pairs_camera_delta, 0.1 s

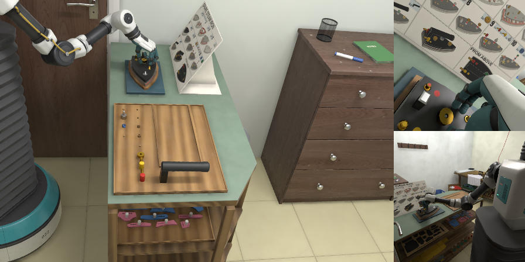R -227 -311 1825, -14 78 61, 98 3 18, 26, tips 15 26 124, 23 67 126, 6 67 125, -10 40 66, -21 39 60. Base. Camera 979, 13 -78 -61

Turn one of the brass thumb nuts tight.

position x=+3 y=-14 z=+18 thumb thumb_x=+0 thumb_y=+0 thumb_z=+0 index index_x=+0 index_y=+0 index_z=+0 middle middle_x=+0 middle_y=+0 middle_z=+0 ring ring_x=+0 ring_y=+0 ring_z=+0 little little_x=+0 little_y=+0 little_z=+0 | base forward=+0 left=+0 turn_left=+0.0
